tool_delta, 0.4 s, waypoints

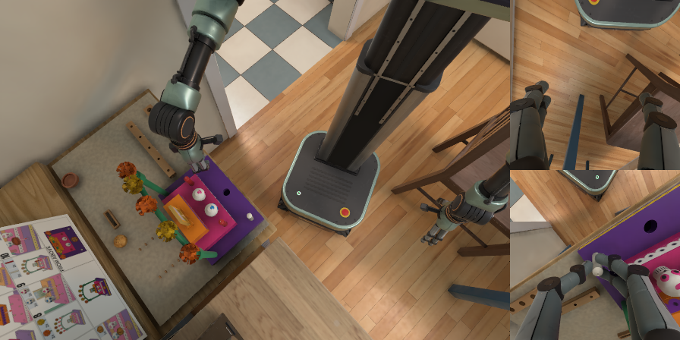R -201 723 262, 0 100 0, 20 0 -98, 3, tips 0 -11 145, 12 8 147, -12 10 146. L 540 967 113, 13 99 -2, 42 -4 91, 126, tips 0 75 145, 12 -74 147, -12 -74 147. Base. Camera 1592, -6 95 30, 100 7 0

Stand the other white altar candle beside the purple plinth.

R500501506500500500497t500506497i500495498m500494498 L500500500 B500500500
